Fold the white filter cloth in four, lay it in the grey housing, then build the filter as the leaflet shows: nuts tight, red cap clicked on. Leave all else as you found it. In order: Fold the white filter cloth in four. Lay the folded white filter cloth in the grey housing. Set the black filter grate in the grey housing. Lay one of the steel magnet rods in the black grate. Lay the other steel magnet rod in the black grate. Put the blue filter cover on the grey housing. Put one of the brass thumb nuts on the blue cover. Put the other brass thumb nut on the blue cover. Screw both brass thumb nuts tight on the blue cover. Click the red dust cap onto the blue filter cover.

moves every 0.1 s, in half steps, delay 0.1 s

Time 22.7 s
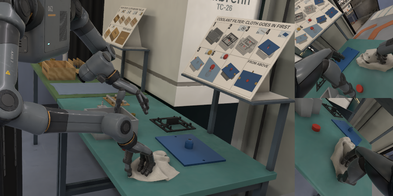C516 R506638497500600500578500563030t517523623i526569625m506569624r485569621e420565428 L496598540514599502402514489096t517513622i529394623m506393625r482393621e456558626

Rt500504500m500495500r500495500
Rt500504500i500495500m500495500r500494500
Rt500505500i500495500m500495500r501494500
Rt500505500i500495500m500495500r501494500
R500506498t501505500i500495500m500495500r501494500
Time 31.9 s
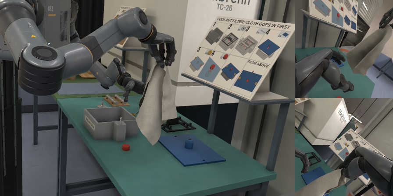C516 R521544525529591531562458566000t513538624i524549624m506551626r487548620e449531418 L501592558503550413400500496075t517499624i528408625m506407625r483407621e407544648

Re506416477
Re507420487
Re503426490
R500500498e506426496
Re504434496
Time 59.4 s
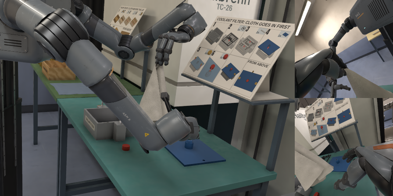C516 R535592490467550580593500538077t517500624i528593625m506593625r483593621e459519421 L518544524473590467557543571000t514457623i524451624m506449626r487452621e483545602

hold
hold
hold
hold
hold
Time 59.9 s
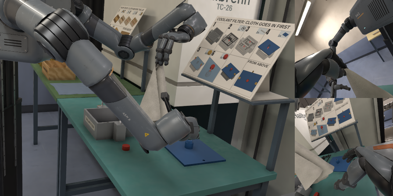C516 R535592490467550580593500538077t517500624i528593625m506593625r483593621e459519421 L518544524473590467557543571000t514457623i524451624m506449626r487452621e483545602

hold
hold
hold
hold
hold
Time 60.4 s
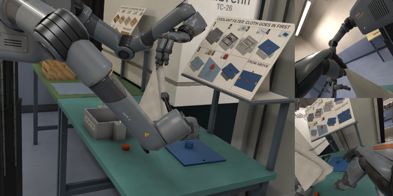C516 R535592490467550580593500538077t517500624i528593625m506593625r483593621e459519421 L518544524473590467557543571000t514457623i524451624m506449626r487452621e483545602

hold
hold
hold
hold
hold
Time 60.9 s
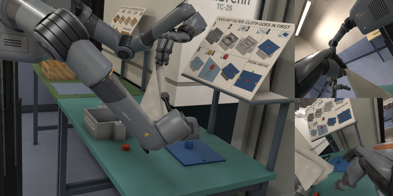C516 R535592490467550580593500538077t517500624i528593625m506593625r483593621e459519421 L518544524473590467557543571000t514457623i524451624m506449626r487452621e483545602

hold
hold
hold
hold
hold
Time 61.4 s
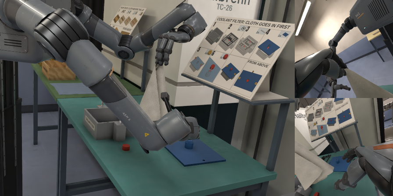C516 R535592490467550580593500538077t517500624i528593625m506593625r483593621e459519421 L518544524473590467557543571000t514457623i524451624m506449626r487452621e483545602

hold
hold
hold
hold
hold
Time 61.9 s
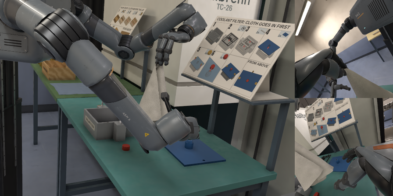C516 R535592490467550580593500538077t517500624i528593625m506593625r483593621e459519421 L518544524473590467557543571000t514457623i524451624m506449626r487452621e483545602

hold
hold
hold
hold
hold
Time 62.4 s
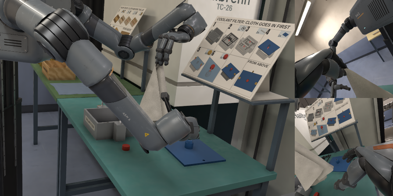C516 R535592490467550580593500538077t517500624i528593625m506593625r483593621e459519421 L518544524473590467557543571000t514457623i524451624m506449626r487452621e483545602

hold
hold
hold
hold
hold
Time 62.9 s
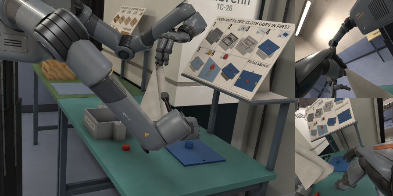C516 R535592490467550580593500538077t517500624i528593625m506593625r483593621e459519421 L518544524473590467557543571000t514457623i524451624m506449626r487452621e483545602

hold
hold
hold
hold
hold
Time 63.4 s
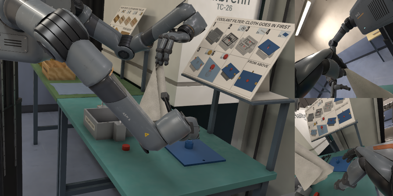C516 R535592490467550580593500538077t517500624i528593625m506593625r483593621e459519421 L518544524473590467557543571000t514457623i524451624m506449626r487452621e483545602

hold
hold
hold
hold
hold
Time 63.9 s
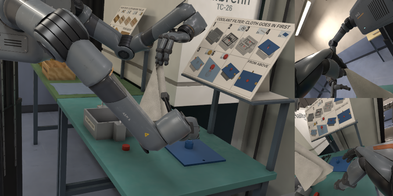C516 R535592490467550580593500538077t517500624i528593625m506593625r483593621e459519421 L518544524473590467557543571000t514457623i524451624m506449626r487452621e483545602

hold
hold
hold
L498500500500490500500
L498500502500478500500
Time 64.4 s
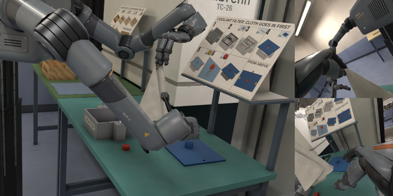C516 R535592490467550580593500538077t517500624i528593625m506593625r483593621e459519421 L518544524473590467556543571000t514457623i524451624m506449626r487452621e483545602

L498500502500468498500
L496498502500464498500
L496500502500462500500
L498500502500462500500
L498500500498462500500
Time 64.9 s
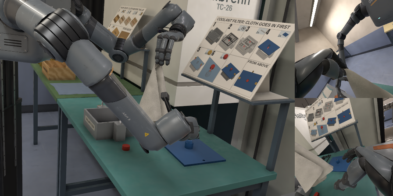C516 R535592490467550580593500538077t517500624i528593625m506593625r483593621e459519421 L518544524487591461528542586000t514457623i524451625m506449626r487452621e474551612

L496500500498462500500
L496500500500462500500e467512535
L498498500500462500500
L498500500500462500500
L496500500500462500500
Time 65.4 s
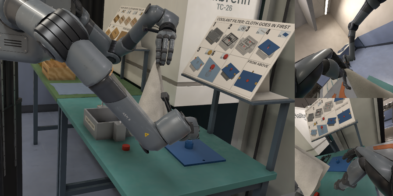C516 R535592490467550580593500538077t517500624i528593625m506593625r483593621e459519421 L518544524501591458496542591000t514457623i524451625m506450626r487452621e466555621

L496500500500462500500
L498500500500462500500
L498502500500462498500
L498502498500462498500
L496500498500462500500
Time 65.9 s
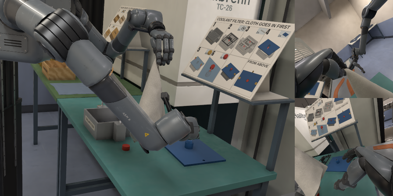C516 R535592490467550580593500538077t517500624i528593625m506593625r483593621e459519421 L518544524515591461468542585000t514457623i524450625m506450626r487452621e460557624

L498498498500462500500
L498498498500462500500e484526479
L498500498500462500500
L498500498500460498500
L498500498500460498500
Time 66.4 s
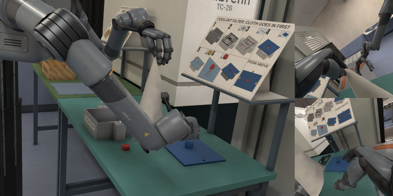C516 R535592490467550580593500538077t517500624i528593625m506593625r483593621e459519421 L518544524529591469438543566000t514457623i524450625m506450626r487452621e455564619

L498500500500462500500
L498500498502462500500
L500500498502462500500
L500500498500462500500
L500502498500462500500
